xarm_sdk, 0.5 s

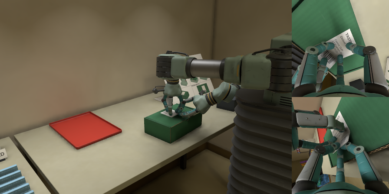R 497 -2 880, 80 26 -54, -56 1 -83, 0, tips 0 -9 147, 6 3 146, -5 3 147. L 557 -6 877, 4 0 -100, 100 -9 4, 35, tips 0 25 147, 22 -13 146, -22 -13 146. Base. Camera -100 970 1367, 61 -72 -33, -77 -64 -3
right.set_servo_cartesian([496.6, -2.1, 880.3, -123.2, 8.7, -77.5])
right.set_gripper_position(0)
right.move_thumb(0.0, -8.8, 146.5)
right.move_index(5.6, 3.5, 145.8)
right.move_middle(-5.5, 2.8, 146.7)
left.set_servo_cartesian([557.2, -6.1, 876.8, 177.7, 0.0, 84.9])
left.set_gripper_position(212)
left.move_thumb(0.0, 25.4, 146.5)
left.move_index(22.3, -13.4, 146.0)
left.move_middle(-22.0, -13.4, 146.0)
base.move(0.0, 0.0, 0.0)

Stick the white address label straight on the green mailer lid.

right.set_servo_cartesian([496.2, -1.5, 886.1, -123.2, 8.8, -77.4])
right.set_gripper_position(95)
right.move_thumb(0.0, -18.5, 145.8)
right.move_index(14.5, 8.3, 145.7)
right.move_middle(-16.2, 8.6, 146.2)
left.set_servo_cartesian([557.1, -5.4, 865.6, 177.8, -0.2, 84.8])
left.set_gripper_position(219)
left.move_thumb(0.0, 25.8, 146.8)
left.move_index(23.3, -12.4, 147.0)
left.move_middle(-23.0, -12.4, 147.0)
base.move(-0.1, -0.1, 0.0)
